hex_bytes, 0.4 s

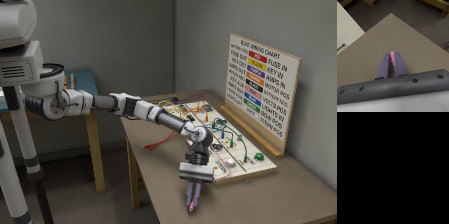R 69 665 712, -18 65 -74, -97 0 24, 11. Base. Camera 700, 0 43 90, 100 1 0

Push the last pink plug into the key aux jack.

7AFA124B676A51E8A7FFF800800800
